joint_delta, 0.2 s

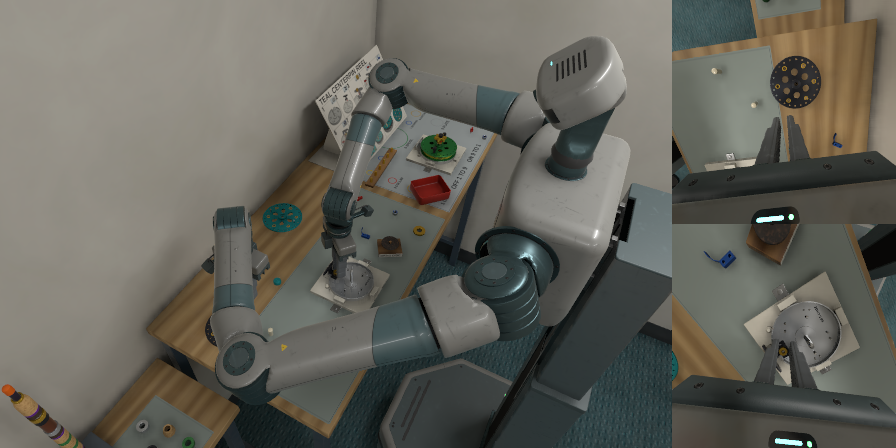R joints 89 9 -121 104 -99 60 -132, 494 14 37, 0 0 -100, -76 65 0, 20. L joints 67 39 -73 95 72 -94 -37, 632 237 108, 0 0 -100, 100 0 0, 13. Torso joints 834. Base. Camera 85 754 1139, 33 -59 -73, -87 -49 -1

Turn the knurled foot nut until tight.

R494501508501496509616480 B500500500
